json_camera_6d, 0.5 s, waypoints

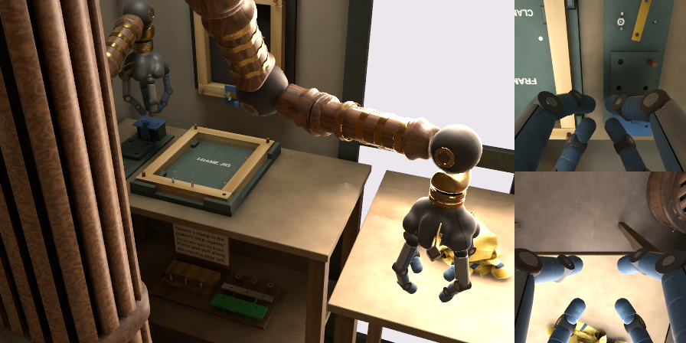R 330 204 1111, 1 85 52, -38 -48 79, 65, tips 0 -42 179, 42 0 179, 0 42 179, -42 0 179. L -316 -186 1728, 2 85 52, -93 21 -32, 24, tips 0 22 179, 21 0 179, 0 -22 179, -22 0 179. Base. Camera 895, -1 -85 -52
{"right": {"position": [0.330, 0.204, 1.111], "rotation": [-0.926, 0.205, -0.318, -0.378, -0.478, 0.793], "gripper": 0.065, "thumb": [0.000, -0.042, 0.179], "index": [0.042, 0.000, 0.179], "middle": [0.000, 0.042, 0.179], "ring": [-0.042, 0.000, 0.179]}, "left": {"position": [-0.316, -0.186, 1.728], "rotation": [0.379, 0.477, -0.793, -0.925, 0.210, -0.316], "gripper": 0.024, "thumb": [0.000, 0.022, 0.179], "index": [0.021, 0.000, 0.179], "middle": [0.000, -0.022, 0.179], "ring": [-0.022, 0.000, 0.179]}, "base": [0.000, 0.000, 0.000]}

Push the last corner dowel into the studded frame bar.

{"right": {"position": [0.330, 0.204, 1.111], "rotation": [-0.926, 0.205, -0.318, -0.378, -0.478, 0.793], "gripper": 0.065, "thumb": [0.000, -0.042, 0.179], "index": [0.041, 0.000, 0.179], "middle": [0.000, 0.042, 0.179], "ring": [-0.042, 0.000, 0.179]}, "left": {"position": [-0.426, -0.122, 1.769], "rotation": [0.381, 0.478, -0.792, -0.925, 0.206, -0.320], "gripper": 0.024, "thumb": [0.000, 0.022, 0.179], "index": [0.022, 0.000, 0.179], "middle": [0.000, -0.022, 0.179], "ring": [-0.022, 0.000, 0.179]}, "base": [0.000, 0.000, 0.000]}
